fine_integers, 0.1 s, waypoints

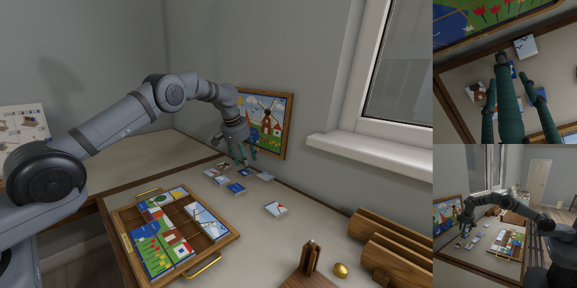R 814 50 52, 36 -8 -93, 27 -95 18, 70. Base. Camera 218 -410 431, 63 68 -37, 73 -68 -1
81399,4983,5154,29286,4577,5231,7018,0,0,0

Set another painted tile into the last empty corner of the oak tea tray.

81966,4844,4653,29231,4547,5443,7115,8,30,-5
